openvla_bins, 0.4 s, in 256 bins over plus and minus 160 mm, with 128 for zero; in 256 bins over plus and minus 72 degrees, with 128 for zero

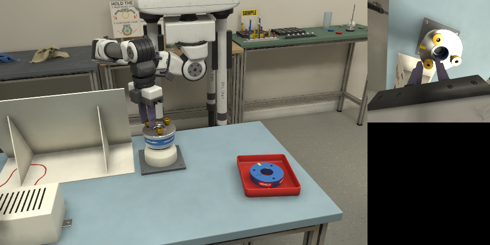R -111 -4 1021, 4 89 45, 68 31 -67, 31. Base. Camera 588, -4 -89 -45

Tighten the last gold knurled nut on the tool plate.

128 128 128 127 99 113 28 128 128 128
